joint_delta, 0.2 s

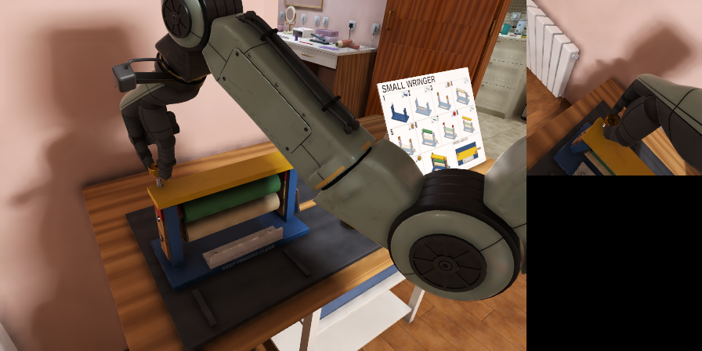R joints -25 31 96 -7 -90 8, 701 275 215, 0 0 -100, 97 25 0, 13, tips 19 33 149, 21 76 150, 8 54 76, -14 52 68. Torso joints 688. Base. Camera 219 388 474, 71 -48 -51, -55 -84 2

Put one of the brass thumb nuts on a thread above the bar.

R500500500500500501487t501506499i501494499m500500501r501499502 B500500500
